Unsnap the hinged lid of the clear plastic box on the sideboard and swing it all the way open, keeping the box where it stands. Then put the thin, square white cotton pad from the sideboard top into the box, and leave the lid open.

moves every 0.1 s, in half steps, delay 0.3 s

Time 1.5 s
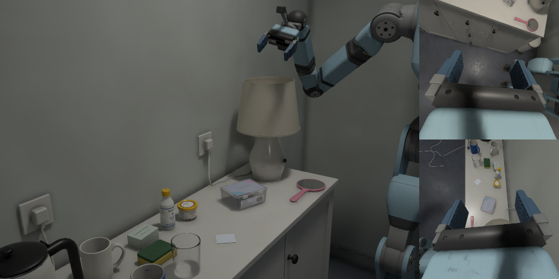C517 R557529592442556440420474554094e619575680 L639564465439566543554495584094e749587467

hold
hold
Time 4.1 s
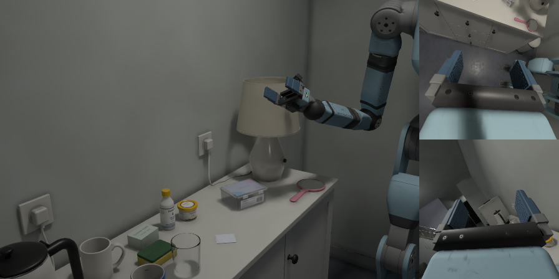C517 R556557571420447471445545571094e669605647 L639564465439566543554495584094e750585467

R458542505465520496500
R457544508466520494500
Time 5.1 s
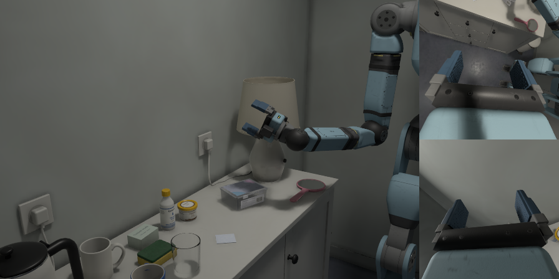C517 R534581575416460536475588539094e660610610 L639564465439566543554495584094e750585467

R483536505470516479500e484490456
R485534505470516479500
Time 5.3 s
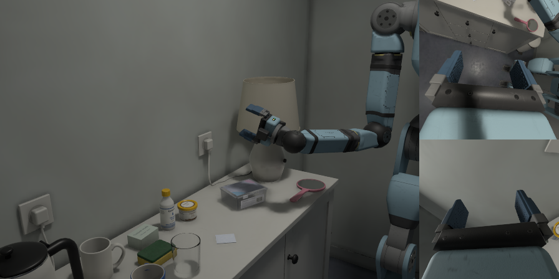C517 R531586576416470546483594530094e659609602 L639564465439566543554495584094e750585467

R491532504470516477500
R494530503470514477500
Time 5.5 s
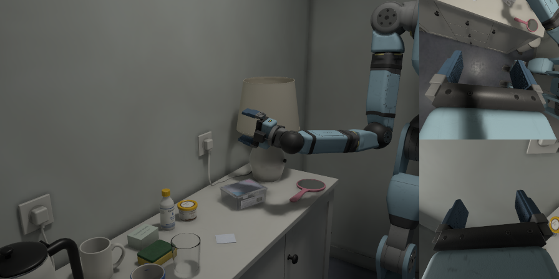C517 R530590576418482554491598519094e657609596 L639564465439566543554495584094e750585467

R496526503471514477500
R496526503471512477500
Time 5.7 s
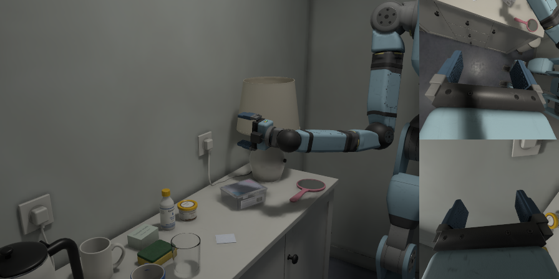C517 R528594577421495561500600508094e656607590 L639564465439566543554495584094e750585467

R498526502471512475500
R500524502471512475500
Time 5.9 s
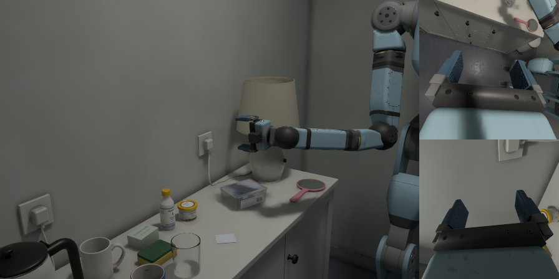C517 R527597577424510565509599496094e656605583 L639564465439566543554495584094e750585467

R502520500471510475500
R502520500471510475500
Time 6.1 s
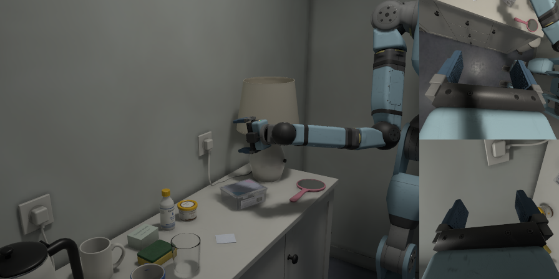C517 R527600578429524566518597485094e655603577 L639564465439566543554495584094e750585467

R504520499471510475500
R506520499469508475500
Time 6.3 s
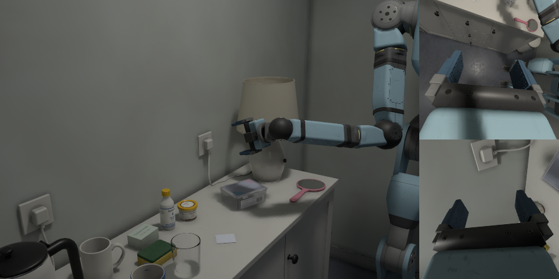C517 R527603578435538566527593473094e654601571 L639564465439566543554495584094e750585467

R506518499469508475500
R506516499471508475500
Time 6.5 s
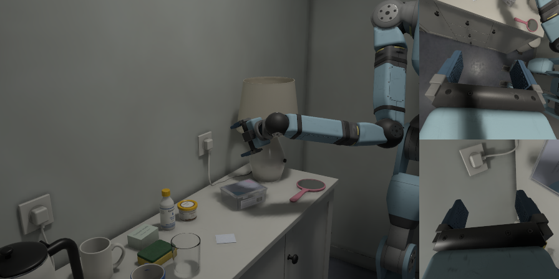C517 R527605578441551563534586462094e652598566 L639564465439566543554495584094e750585467

R508514497471506475500
R508512497469506475500
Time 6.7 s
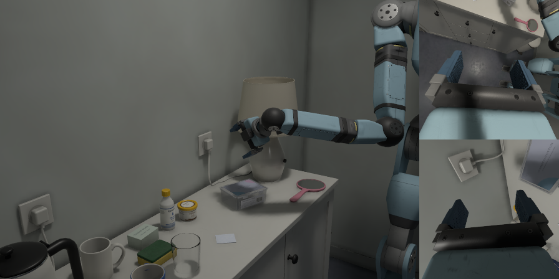C517 R528607578449563558541577451094e651595562 L639564465439566543554495584094e750585467

R508512497469506475500
R509512496469506475500
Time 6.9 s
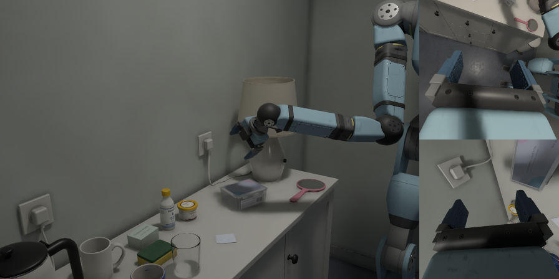C517 R529609577457574552546567442094e648593559 L639564465439566543554495584094e750585467

R511510496467504475500
R511508496468504477500
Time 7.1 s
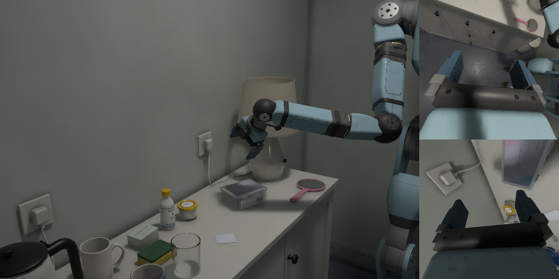C517 R530611577466584543551555433094e645590556 L639564465439566543554495584094e750585467

R511506494468506477500
R511504494470506477500
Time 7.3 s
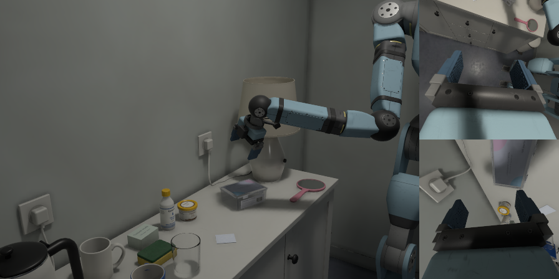C517 R531612576475591533554541427094e642587553 L639564465439566543554495584094e750585467

R509502494476508482500e471474483
R509502494483508485500e478470478
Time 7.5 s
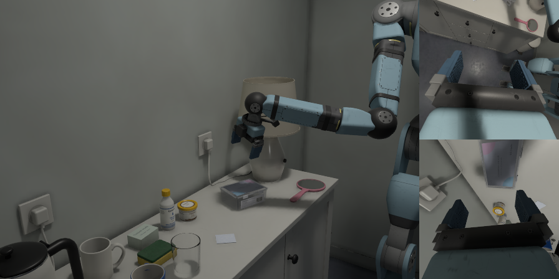C517 R532613576483596521556527421094e639585551 L639564465439566543554495584094e750585467

R507500495490504492500e487478482
R502500500495502497500
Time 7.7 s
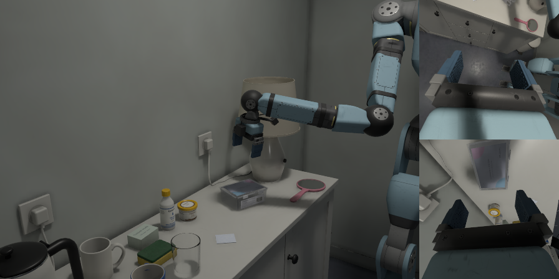C517 R533613575492599511555513418094e635582550 L639564465439566543554495584094e750585467

R500500500
hold
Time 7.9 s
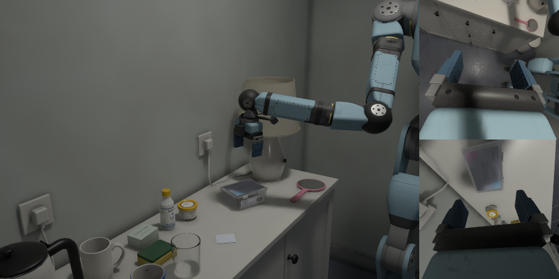C517 R535613574497600505553505416094e632578547 L639564465439566543554495584094e750585467

hold
hold
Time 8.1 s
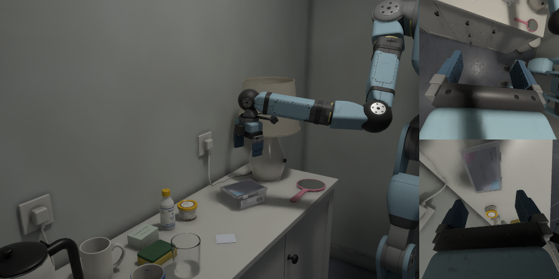C517 R535613575498600504553504415094e632578547 L639564465439566543554495584094e750585467

R500504500 L500504500
R500516500e500516500 L500516500e500516500
R500532502e500534500 L500532500e500534500
R500544500e500544500 L500546500e500544502
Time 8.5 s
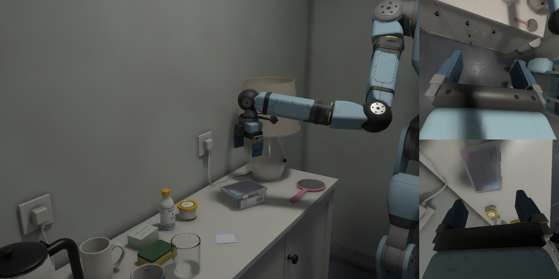C517 R534613574498600504553505415094e632578546 L639564465439566543554495584094e750585467

R500552498e500544502 L500552498e503546504
R500550500e500544502 L500548500e502544502
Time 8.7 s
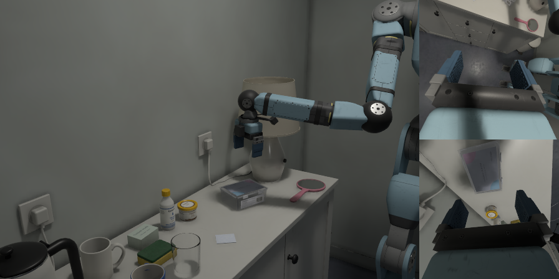C517 R535615574498600504553505415094e632579547 L639566465439566543554495584094e750587467

R500542502e500542500 L500542500e500542500
R500540500e500542500 L500540500e500540500
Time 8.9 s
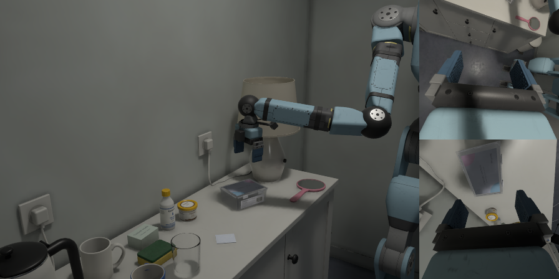C517 R534622574498600504553505415094e632586547 L639572465439566543554495584094e750594468

R500540500e500540500 L500540500e500540500
R500536500e500540500 L500536500e500538498
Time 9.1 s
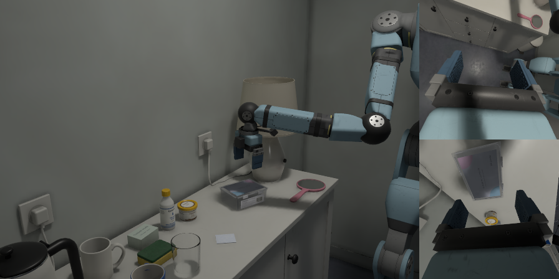C517 R535626574498600504553505415094e632589547 L639576465439566543554495584094e750597468

R500524500e497536496 L500526500e495534497
R500510500
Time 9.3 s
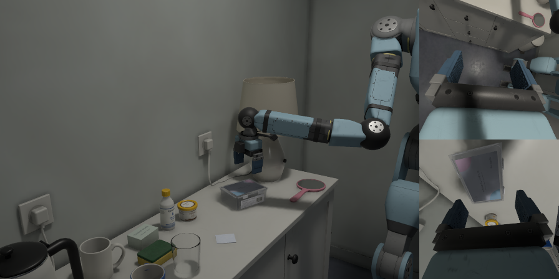C517 R535630575498600504553505415094e632594547 L639581465439566543554495584094e750601468

hold
hold
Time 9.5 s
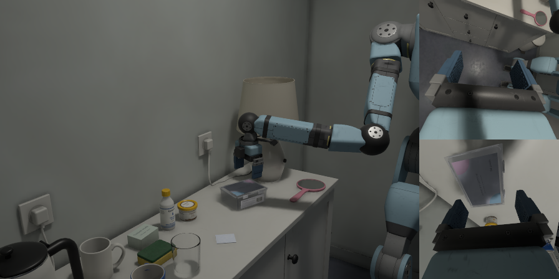C517 R535635575498600504553505415094e632598547 L639585465439566543554495584094e750605468

hold
hold
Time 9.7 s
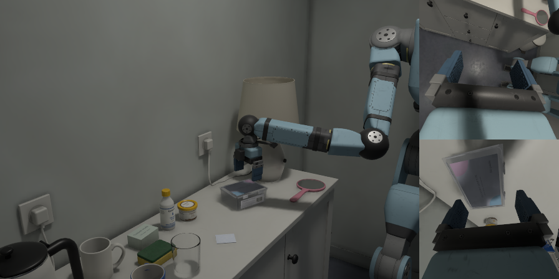C517 R535636575498600504553505415094e632600546 L639587465439566543554495584094e750608467

R494528503
R491554508
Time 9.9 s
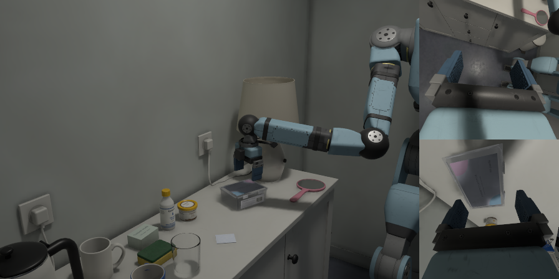C517 R535636575498600504553505415094e632600547 L639586465439566543554495584094e750608467

R492562510
R493558507
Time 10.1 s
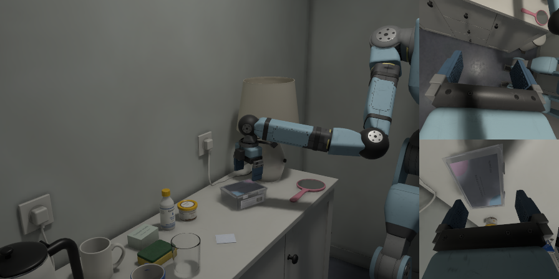C517 R534636574498600504553505415094e632601547 L639586465439566543554495584094e750608467

R496548503
R498538500
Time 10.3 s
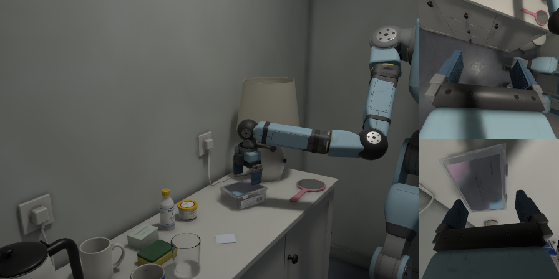C517 R534642575498600504553505415094e631602549 L639586465439566543554495584094e750608467

R500534500
R502542500
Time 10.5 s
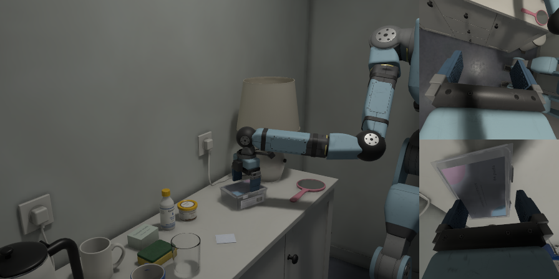C517 R533648576498600504553505415094e631604551 L639586465439566543554495584094e750608467

R502544500
hold
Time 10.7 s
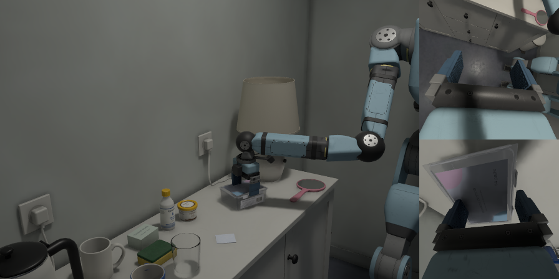C517 R532651576496600505553506415094e631605552 L639586465439566543554495584094e750608467

hold
hold
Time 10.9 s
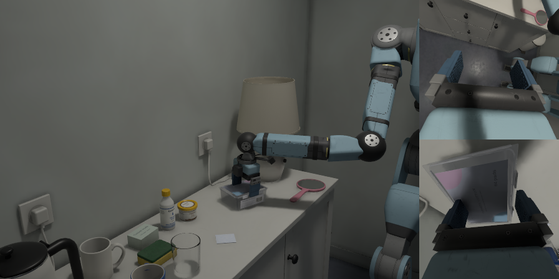C517 R532652576495600507553508415094e632605552 L640586465438566543554495584094e750608467

R502538500488500492492
hold
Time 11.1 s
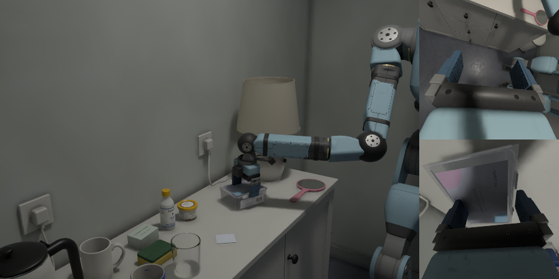C517 R532652576494599508552510415094e632605552 L640586465438566543554495584094e750608467

R502536500488500490500
R505536495488500490492
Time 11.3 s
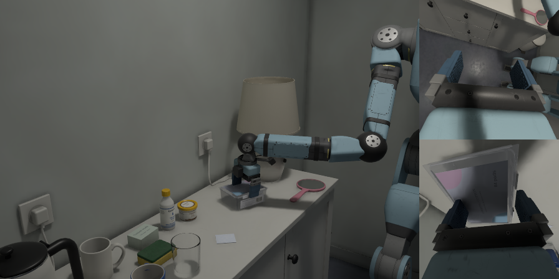C517 R532652576494599509552511415094e632605552 L640586465438566543554495584094e750608467

hold
R505536495486500490492
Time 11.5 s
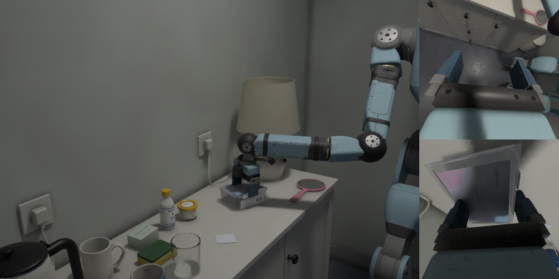C517 R532652577494599509552511415089e632606553 L640586465438566543554495584094e750608467

hold
R507534493484500489500
